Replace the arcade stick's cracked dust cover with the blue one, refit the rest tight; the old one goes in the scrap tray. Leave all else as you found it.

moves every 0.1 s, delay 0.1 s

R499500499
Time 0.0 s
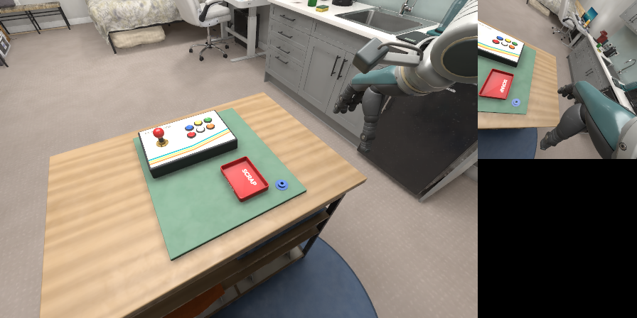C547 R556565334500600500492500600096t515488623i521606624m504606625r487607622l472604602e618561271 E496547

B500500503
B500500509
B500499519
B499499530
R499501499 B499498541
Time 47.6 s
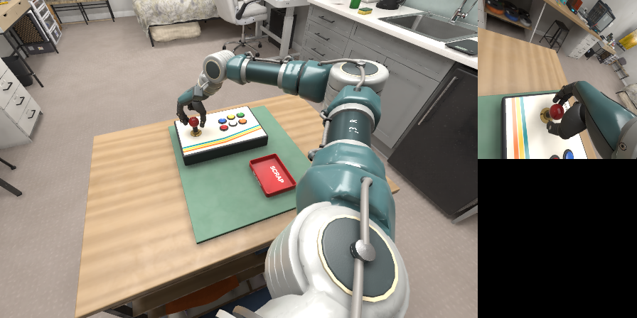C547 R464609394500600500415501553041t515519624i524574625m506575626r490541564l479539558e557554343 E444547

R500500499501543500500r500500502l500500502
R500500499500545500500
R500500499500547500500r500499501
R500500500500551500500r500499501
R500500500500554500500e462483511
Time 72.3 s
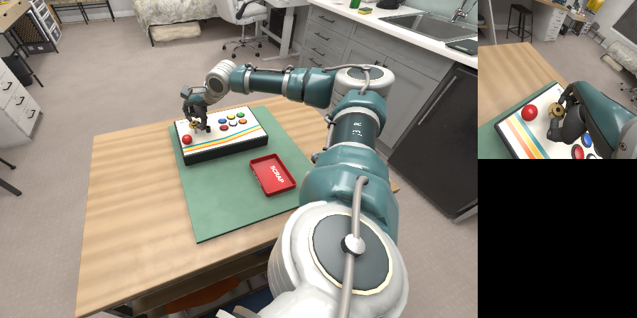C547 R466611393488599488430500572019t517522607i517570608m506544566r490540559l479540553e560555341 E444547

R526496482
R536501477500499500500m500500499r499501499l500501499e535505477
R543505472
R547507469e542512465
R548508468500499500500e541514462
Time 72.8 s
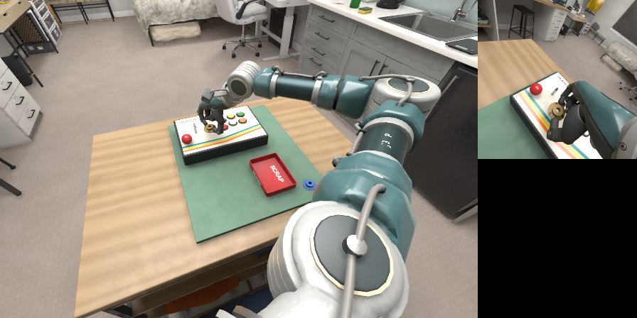C547 R485612381488599488430500571019t517522607i517570608m506544565r490541558l478541552e577557329 E444547

R548510468e539515458
R549512468499498500500
R549513468
R548513469
R545513471500499499500e526508451
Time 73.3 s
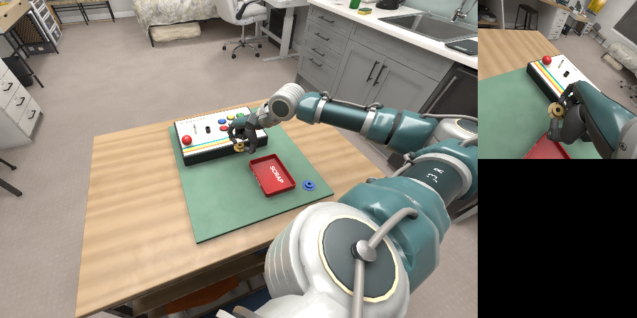C547 R507617367488598488428500570019t517522607i517570608m506544565r490541558l478541552e595563306 E444547

R541514473
R536515476
R530515481499499500500
R521515486
R512515491
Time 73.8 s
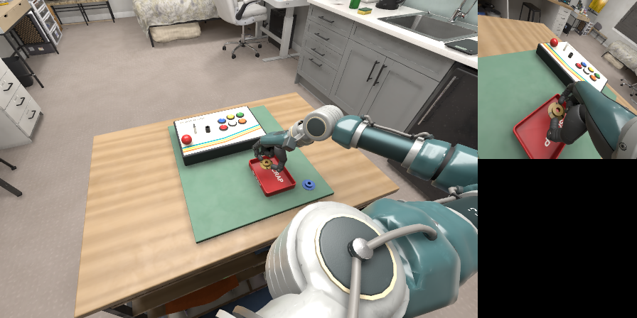C547 R524624357488598487427500569019t517522607i517570608m506544565r490541558l478541552e603565287 E444547

R505512495e501505493
hold
R500502500
hold
hold
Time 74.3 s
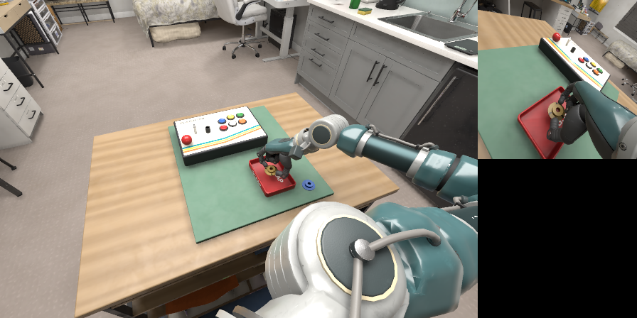C547 R526627356488598487427500569019t517522607i517570608m506544565r490541558l478541552e603566285 E444547

hold
hold
R498501500
R497501501
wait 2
Rt498502499r500501499
R499501499
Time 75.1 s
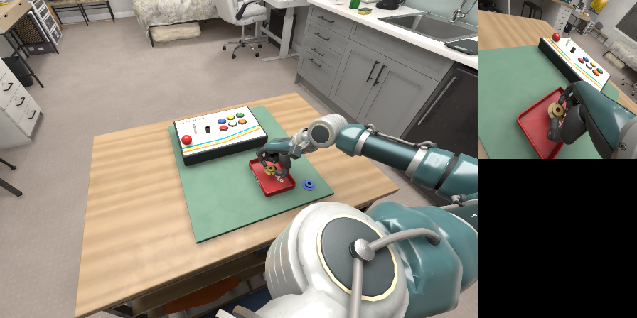C547 R525627356488598487427500568019t517522607i517570608m506544565r490541558l478541552e603566286 E444547

R499502499
R499508500
R499514501
R499517501
R499517502
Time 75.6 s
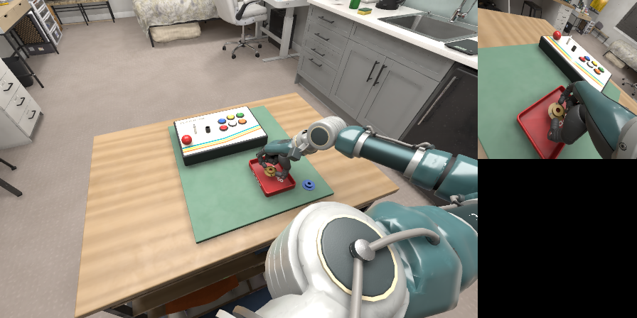C547 R525630356488598487427500568019t516522607i517569608m506544565r490542557l478541552e603567287 E444547

R499514501
R499511501
hold
hold
hold
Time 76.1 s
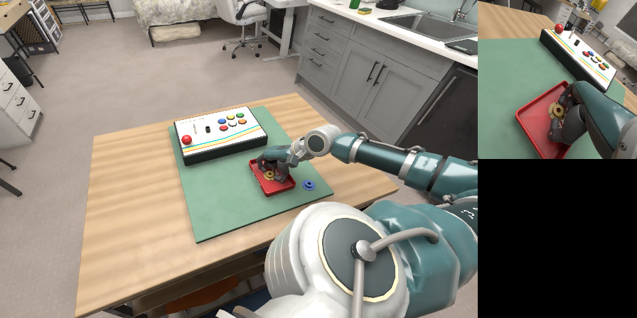C547 R526635357488598487427500568019t516522607i517570608m506544565r490542557l478541552e602568288 E444547

Rt500501499i500497499
Rt499500500i500499500
Rt500499500i500501500
Rt500498500i500502500
Rt500497500i500503500
Rt500496500i500504500
Rt498493501i499507500m500499504r500499502l500499502
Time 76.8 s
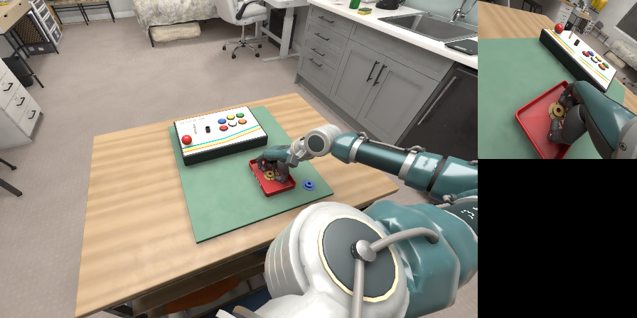C547 R526635357488598487427500568024t516519607i517572608m506544565r490542557l478541552e602568288 E444547

Rt498494501m500500506r500499504l500499504
Rt499495500i499505499m500500506l500499503
Ri500501499m500500505
Rt501497500m500500504r500498503l501500502
Ri500499500r500498503
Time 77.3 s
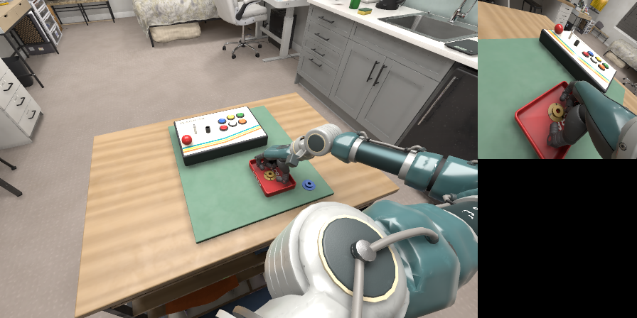C547 R526635357488598487427500568031t515515607i516578607m506543573r490541562l478540556e602568288 E444547

R499498499t501498500r500499503
R499492499r500500502l500500502e501501497
R500486498t501501499
R503482498501501500500t500503499r500501501
R510482495500503500500t500503499r500501501
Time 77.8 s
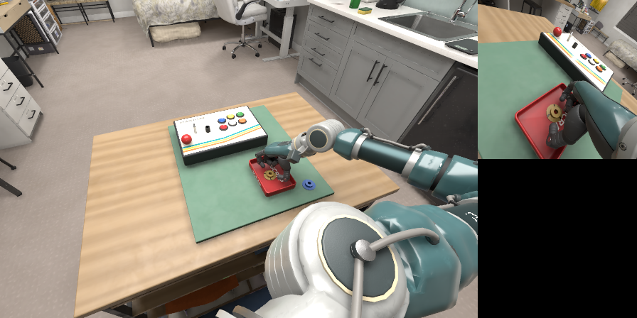C547 R527628357488599488428500569030t516515607i516578607m506544574r490540565l478540559e603567286 E444547

R519486492500505500500l501499501
R528492489500507500500
R535495486500509500500e507480465
R538498485500509500500e506465468
R537500486500509500500e502440480
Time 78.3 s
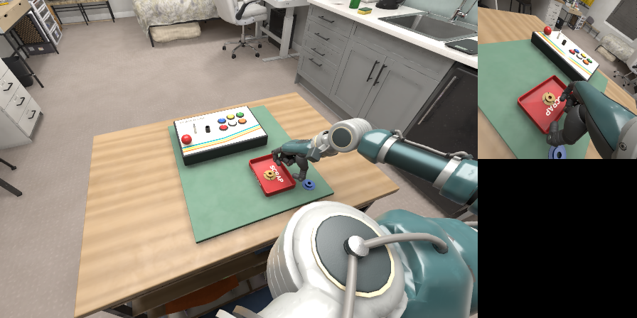C547 R541624352486598489437500577029t516516607i516578607m506544574r490540566l479539559e606558272 E444547

R532504488500508500500e496430495
R528506491500507500500e491434506
R521509493500505500500e492460506
R513510496500504499500e496485502
R505509497e500499499
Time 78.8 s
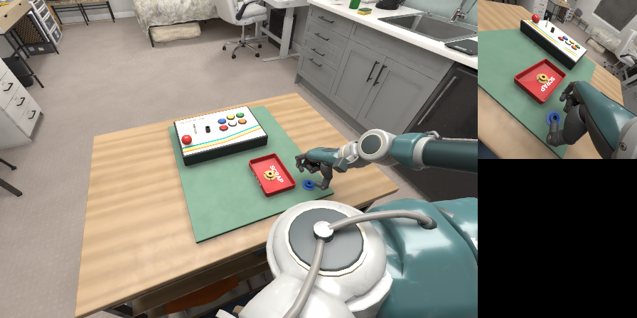C547 R554627347485598491445500584029t516516607i516578607m506544574r490540566l479539559e604534271 E444547

R500506498500501500500e500501500
Re500500500
hold
hold
R500506502
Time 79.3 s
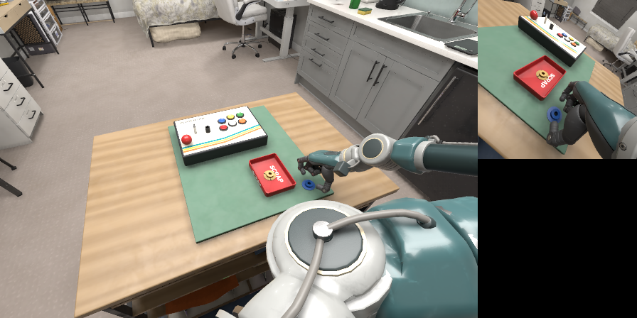C547 R554629347485598491446500584029t516516607i516578607m506544574r490540566l479539559e603535272 E444547

R501511504
R501515504
R500515502
R499513500
R499510500
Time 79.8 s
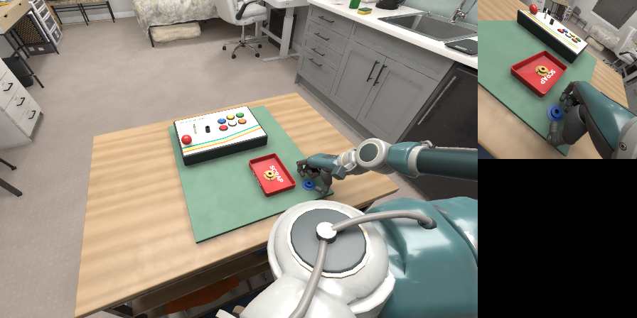C547 R555635348485598491446500584029t516516607i516578607m506544574r490540566l479539559e604539274 E444547

R498505500
hold
hold
hold
Rt500502500i500497500
Rt501505499i501495500
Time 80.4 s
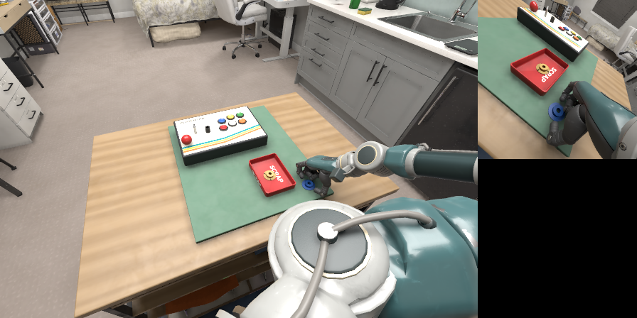C547 R555636348485598491446500584029t516517607i516577607m506544574r490540566l479539559e604540275 E444547

hold
Rt501504500i501495500
Rt500503500i500495500
Ri500495500
Ri500495500
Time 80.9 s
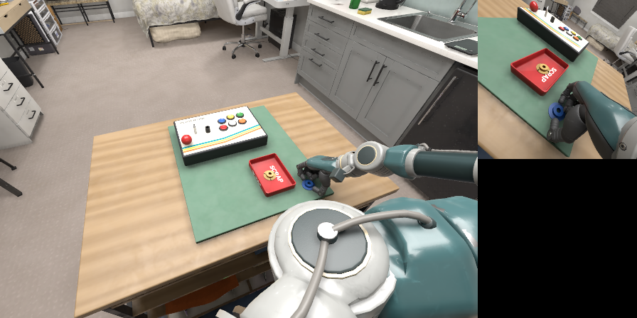C547 R555636348485598491446500584020t516522606i517569608m506544574r490540566l479539559e604540275 E444547

Rt500498500i500499500
Rt500501499i500497498m500500497r500500498l500501498
Rt500502499r500500497l501500497
R499500500t500504499i501495499m500500497
R498493500m500500497r500500497l500500498
R495486502m500500497r500500497l500500498
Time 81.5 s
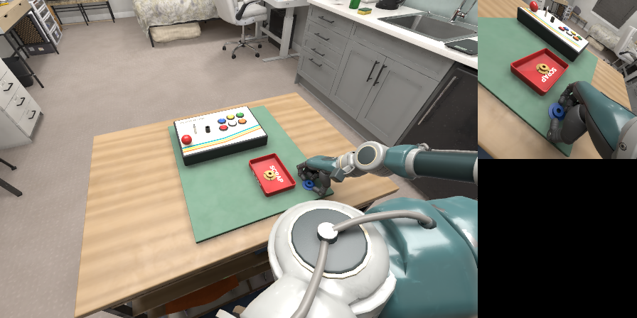C547 R555635348485598491446500584019t517522607i517569608m506544571r490540563l479539557e604539274 E444547

R485482506500499500500m500500497l500500498
R475481512500498500500m500500497r500500497l501501498
R464481518500497499500
R457481522500497499500m500500497r500501498l500501498
R451483523500497500500
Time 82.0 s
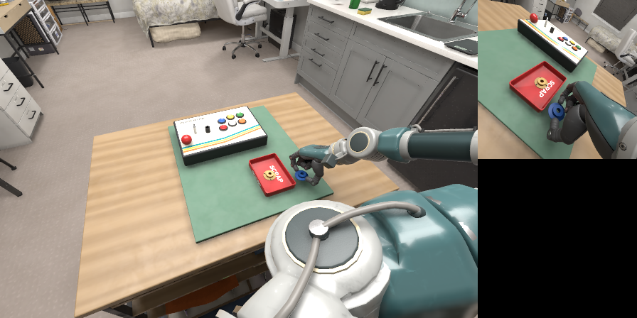C547 R544626354486599490444500583019t517522607i517569609m506544566r490540559l479540554e599528287 E444547

R449484524500497500500
R449485524500497500500m500501499r500501499l500501499e467475547
R448486525501497500500e464478545
R448487524501497500500e464483540
R448488524501497500500e465489536
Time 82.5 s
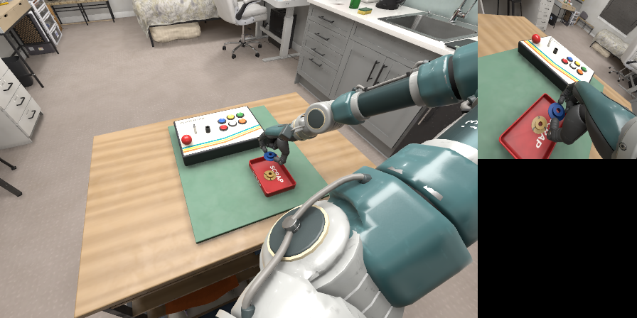C547 R520618366487599489439500579020t517522607i517569609m506545564r490541558l478541552e582516310 E444547

R448488524500497500500e467494532
R447489524500497501500
R448489524501497501500
R448489524501497500500
R448489524501497500500
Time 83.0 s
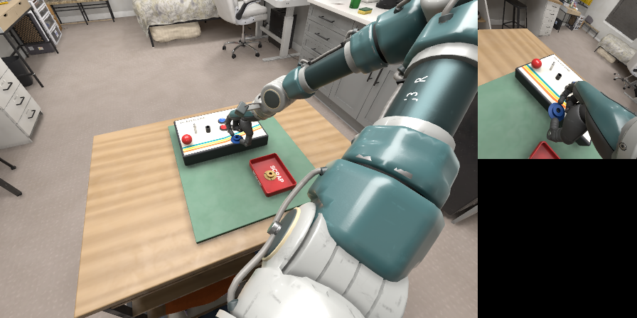C547 R492612380488599488435501576020t517522607i517569609m506545564r490541558l478542552e565515326 E444547

R448490524501497501500e477519526
R452492522501497501500
R457494519
R463495516501498501500
R469497513500498501500
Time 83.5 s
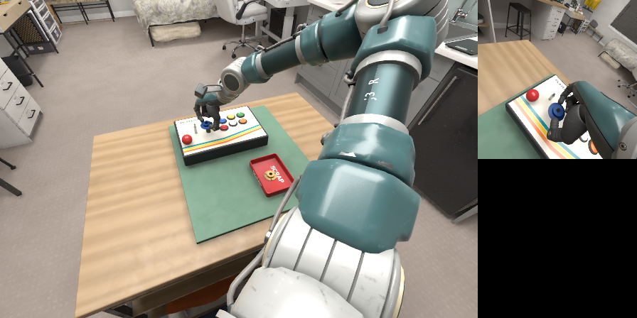C547 R472609390488599488432501573020t517522607i517569609m506545564r490541558l478542552e553524337 E444547

R478501509
R486505505
R493504502
hold
hold
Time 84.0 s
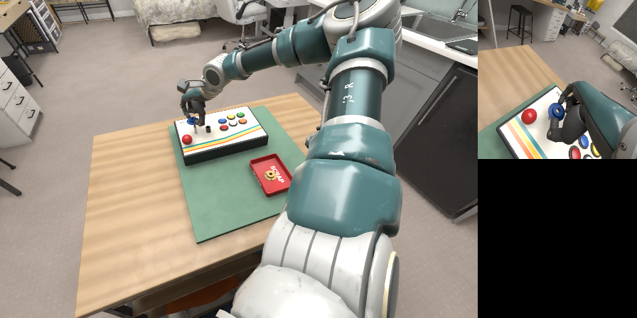C547 R463610394488598487431501572020t517522607i517569609m506545564r490541558l478542552e548527341 E444547

R501500498501500500500
R500500498
hold
hold
hold
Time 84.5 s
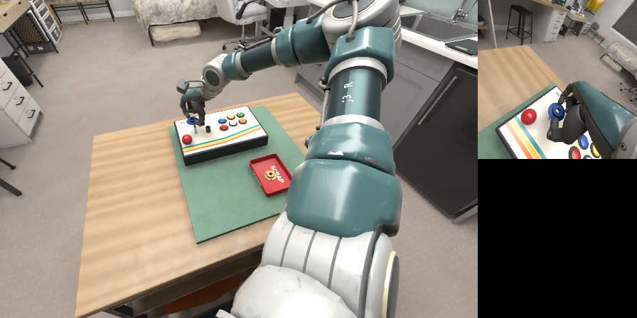C547 R463610394488599488431500572020t517522607i517569609m506545564r490541558l478542552e548527341 E444547

R501500498
R502500497
hold
R501500497
hold
hold
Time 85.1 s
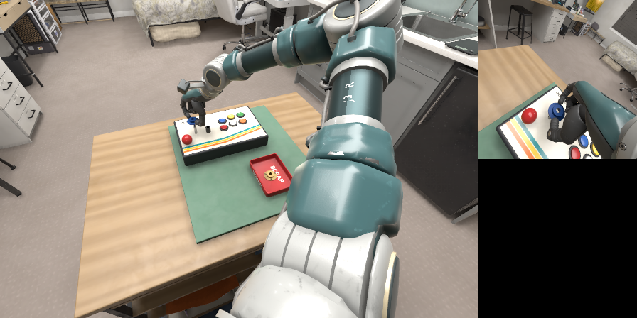C547 R464610394488599488431500572020t517522607i517569609m506545564r490541558l478542552e548527341 E444547

hold
R500502499
R501504499
R501505499
R501505500
R501505499
R501506499
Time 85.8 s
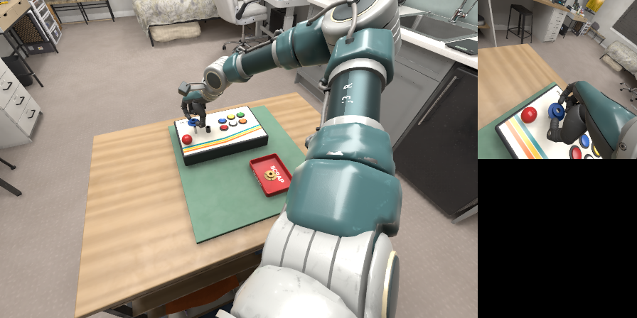C547 R464612394488599488431500572020t517522607i517569609m506545564r490541558l478542552e548528341 E444547

R500506498
R500506498
R500506498
R500506498e500503501
R500506499e499502501
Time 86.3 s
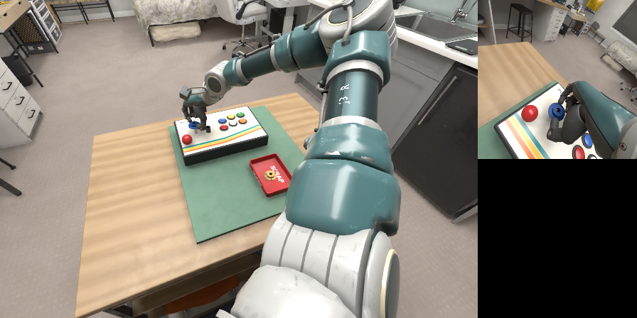C547 R464615394488598488431500572020t517522607i517569609m506545564r490541558l478542552e547529342 E444547

R500506499e499502501
R500506498e500503501
R500506498e501505501
R500506498e501504501
R500506498e502505501
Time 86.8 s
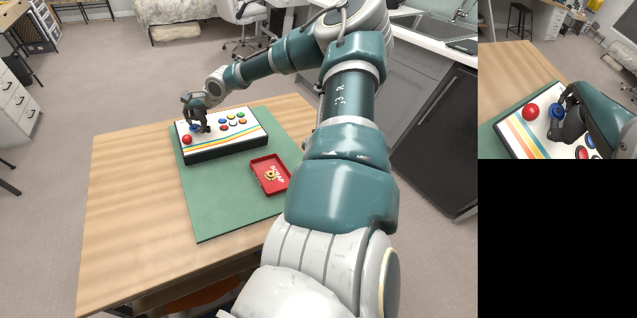C547 R464618394488599488431500572020t517522607i517569609m506545564r490541558l478542552e546529342 E444547

R500506498e501504501
R500507498e501505501
R500507498e500503501
R500506498e501504501
R500505498e501504501
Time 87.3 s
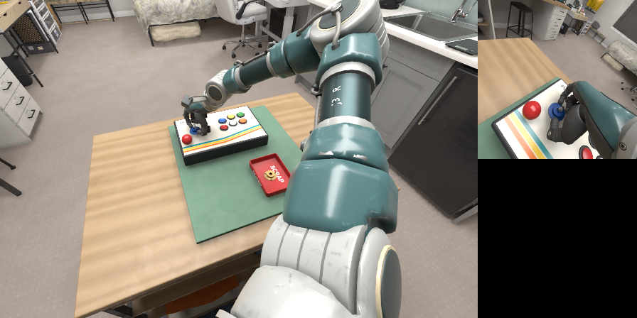C547 R464621394488599488431500572020t517522607i517569609m506545564r490541558l478542552e545530343 E444547

R500506498e501504501
Re501503501
hold
hold
hold
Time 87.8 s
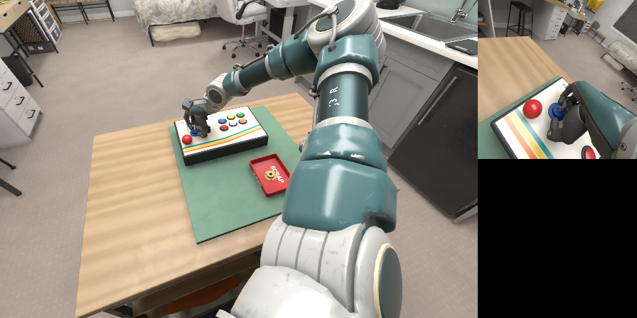C547 R464622394488599488431500572020t517522607i517569609m506545564r490541558l478542552e544531343 E444547

Rt499501499i500497498
Rt500501500i500499500
Rt500499500i500501500
Rt500498500i500502500
Rt500497500i500503500
Rt499495500i499507499m500499504r500500502l500499502
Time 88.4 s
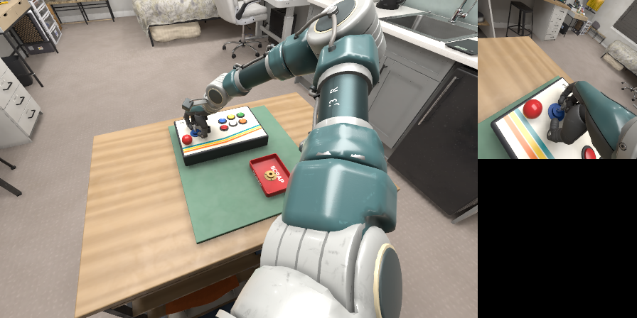C547 R464622394488599488431500572022t517521607i517571608m506545564r490541558l478542552e544531343 E444547

Rt499497500m500499507r500499504l501497503
Ri499503499m500499507l501498504
Rm500500506l501498503
Rr500500502l500500502
Rr500500502l500500502
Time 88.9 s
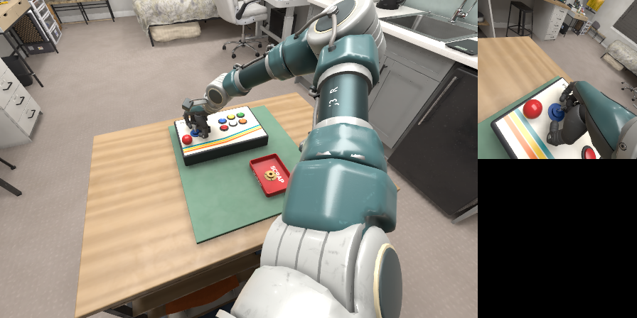C547 R464622394488599488431500572027t516518607i516576607m506543572r491540562l479539556e544531343 E444547

Rm500500501l500500502
R500497498r500500502
R500491498r500500502l500500502
R501484498
R501479498r499500502
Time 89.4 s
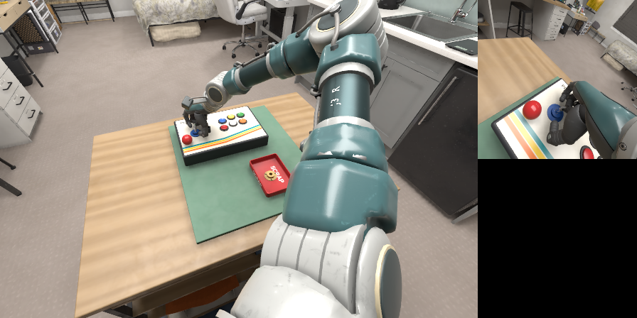C547 R464618394488598488431500572027t516518607i516576607m506544574r491540565l479539559e546530343 E444547

R505479499e513498495
R512485501e518502494
R519492502e522508494
R523498503e524512494
R521502502e521513495
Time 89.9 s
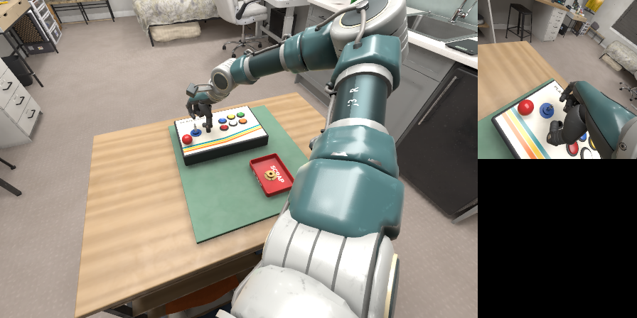C547 R472612396487598488431500572027t516518607i516576607m506544574r490540566l478539560e554531340 E444547

R514507500e513512498
R507508499e506509500
R503506499e502504500
Re501501500
hold
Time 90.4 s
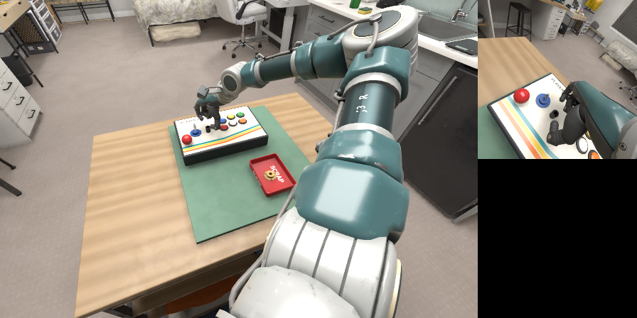C547 R475615396488598488431500572027t516518607i516576607m506544574r490540566l478539560e557533339 E444547

hold
R500505499t501503499i500498500
R500510500t501505499i501495500
R500514500t501505500
R501514500i501495500
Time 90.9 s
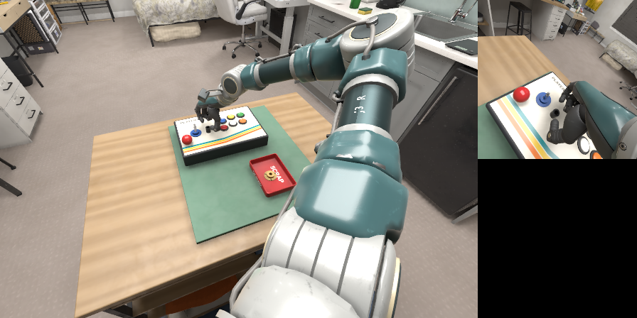C547 R474618396488599488431500572021t517522606i517572607m506544574r490540566l478539560e557536340 E444547

R501512500i500497500
R500509500t500501500
R499505499t500498500i500499500
Rt500501499i501496499m500500499r500500498l500501498
Rt500500499i500499500m500500501r501500500l501500500
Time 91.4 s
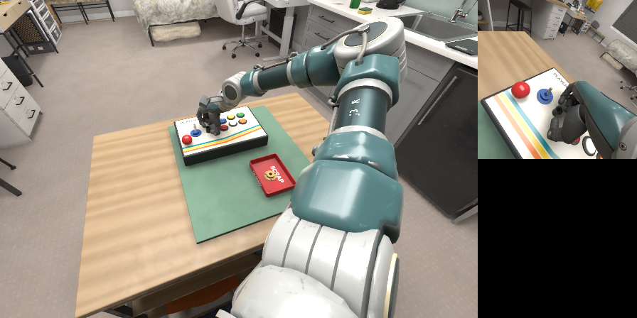C547 R475622397488599488431500572017t517523606i518567607m506544573r490540565l478539559e556538341 E444547

Rt500503499i500498499m500500499r500500499l501500499
Rt500501501i499502501m500500501r500500501l500500501
Rt501504501i501496501
Rt501504501
Rt501505500i501495500
Ri500495500
Rt500503500i500495500
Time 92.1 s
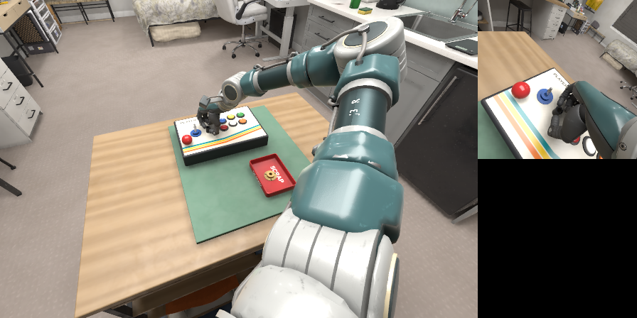C547 R475622397488599488431500572009t518529607i518563608m506543574r490540566l478539560e556538341 E444547

Ri500495500
Rt500503500i501495500
Rt500499499i500499499
Rt500502498i500498498m500500499r500500499l501500499
Rt500503498i500497498m500500497r500500497l501500497
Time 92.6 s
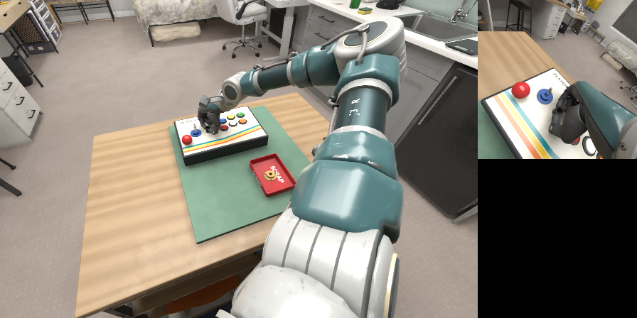C547 R475622397488599488431500572006t517530606i518559608m506543574r490540566l478539560e556538341 E444547

R500496498i501496498
R500488498t501503499m500500497r500500497
R496479497t500502499i501495498m500500497r500500497l501500498
R489472495m500500497l501500498e497484497
R482472494m500500497r500500497l500500498e490481499
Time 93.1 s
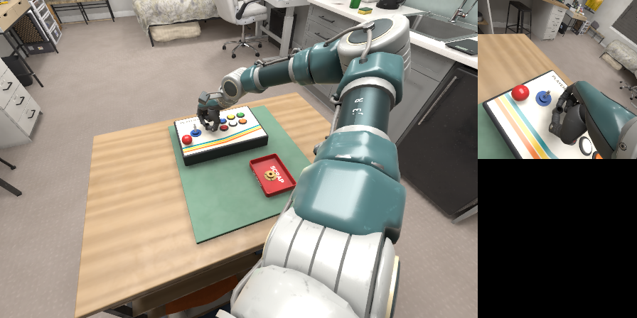C547 R473615396488599488431500572004t518532606i518559608m506544569r490540561l479539556e556534340 E444547

R477476493m500500497r500500497l500500498e486481500
R480487493e486488502
R485497494m500500497r500501498l500501498e488494503
R491503496e493501503
R496503498e497503502
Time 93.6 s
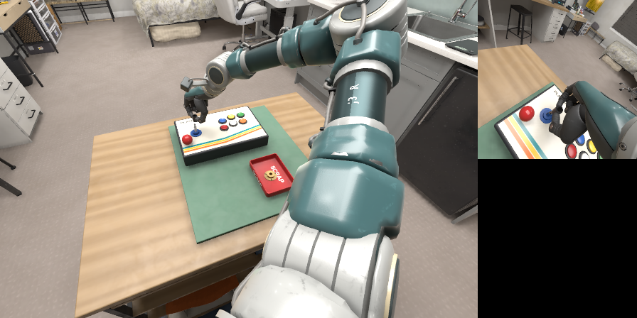C547 R465609394488599488431500572004t518532606i518559608m506544565r490541558l479540553e549528341 E444547

Rm500501499r500501499l500501499e501502500
hold
hold
hold
R500502498
R500503498
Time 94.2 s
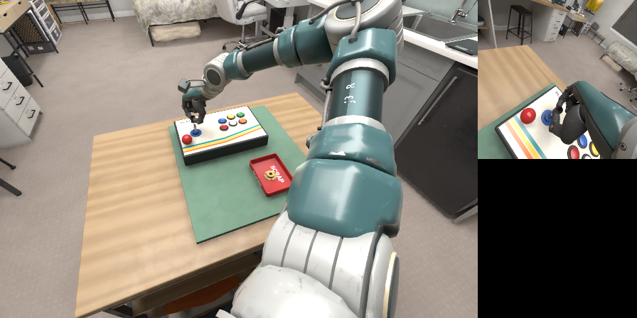C547 R464609394488599488431500572004t518532606i518559608m506545564r490542557l478541552e549527341 E444547

R500504499
R500503499
R501504499
R500505498
R500506498
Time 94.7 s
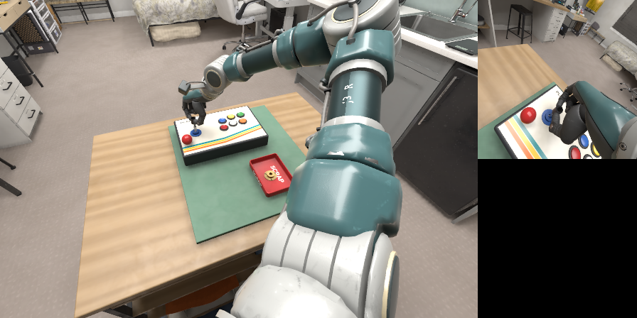C547 R464611394488599488431500572004t518532606i518559608m506545564r490542557l478541552e549528341 E444547

R500506498
R500506499
R500506498
R500506498
R501506498
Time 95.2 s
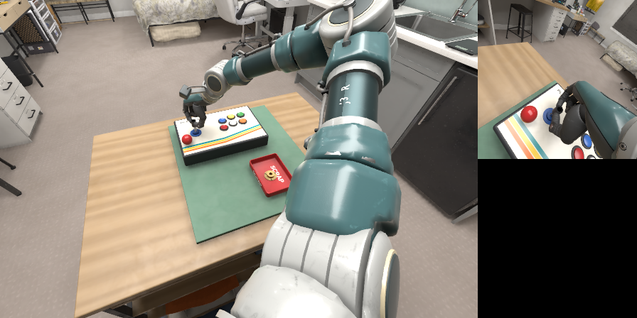C547 R464614394488598488431500572004t518532606i518559608m506545564r490542557l478541552e548529342 E444547

R501507499
R500507499
R500506498
R500506498
R500506498
